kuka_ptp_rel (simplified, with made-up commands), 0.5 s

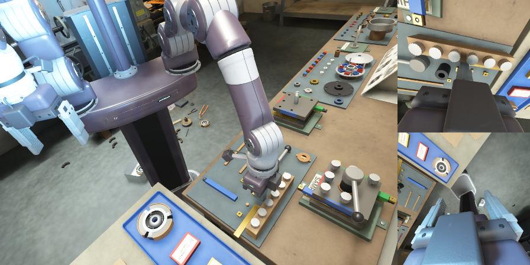R joints 4 -9 14 119 0 56 16, 330 -208 329, 0 0 -100, -34 -94 0, 94. L joints -2 54 16 77 0 34 24, 525 174 48, -1 0 -100, 38 -93 -1, 0. Torso joints 790. Base. Camera 790 -48 613, -71 23 -67, 45 88 -16

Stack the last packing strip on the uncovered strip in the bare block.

R: PTP_REL {A1 0.05, A2 0.15, A3 0.00, A4 -0.13, A5 0.01, A6 0.01, A7 -0.06}
L: PTP_REL {A1 -3.33, A2 -3.31, A3 -2.42, A4 -0.72, A5 0.38, A6 6.25, A7 24.92}
L: GRIP(32.0)
